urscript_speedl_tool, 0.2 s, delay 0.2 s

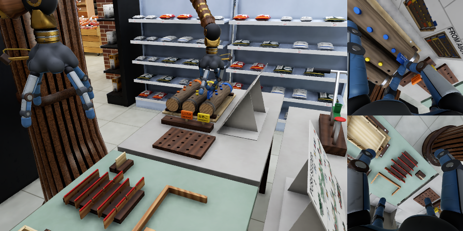R -325 282 706, 0 100 0, 48 0 87, 195, tips 0 -110 179, 109 0 179, 0 109 179, -109 0 179. L 185 450 1355, 0 100 0, 90 0 -43, 0, tips 0 9 179, 142 0 161, 0 -9 180, -146 0 158. Base. Camera 621, -1 41 91, 100 2 0

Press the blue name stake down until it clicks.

speedl(in_tool([0.002, -0.002, 0.000, 0.00, 0.00, 0.00]), a=5) # right
rq_move(0) # right
set_thumb([0.000, 0.000, 0.000]) # right
set_index([0.000, 0.000, 0.000]) # right
set_middle([0.000, 0.000, 0.000]) # right
set_ring([0.000, 0.000, 0.000]) # right
speedl(in_tool([0.000, 0.001, 0.027, 0.00, 0.00, 0.00]), a=5) # left
rq_move(254) # left
set_thumb([0.000, -0.044, -0.028]) # left
set_index([-0.036, 0.000, 0.031]) # left
set_middle([0.000, 0.063, -0.046]) # left
set_ring([0.020, 0.000, 0.017]) # left
set_base([0.000, 0.000, 0.00])
